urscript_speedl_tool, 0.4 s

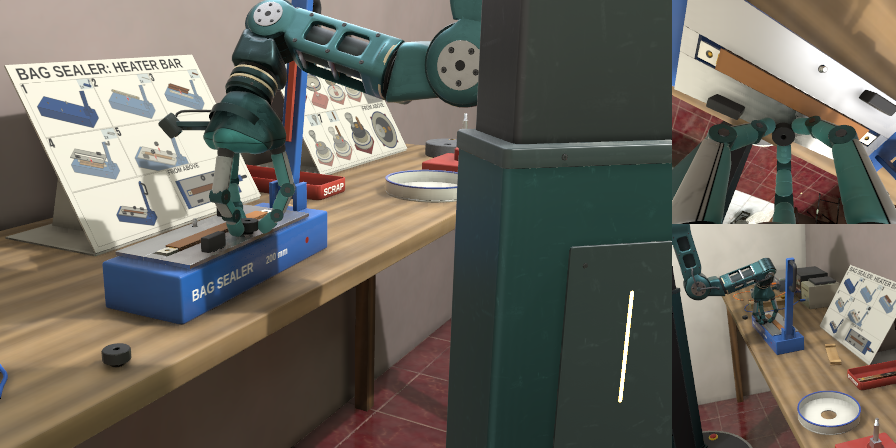R -112 243 924, -1 100 0, 49 0 87, 25, tips 0 -21 152, 17 10 152, -19 11 153. Base. Camera 326, 0 26 97, 100 0 0

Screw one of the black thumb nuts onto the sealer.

speedl(in_tool([-0.001, 0.002, 0.001, -0.02, -0.01, 1.86]), a=5)
rq_move(243)
set_thumb([0.000, 0.007, -0.004])
set_index([-0.009, -0.006, -0.005])
set_middle([0.008, -0.003, -0.005])
set_base([0.000, 0.000, 0.000])
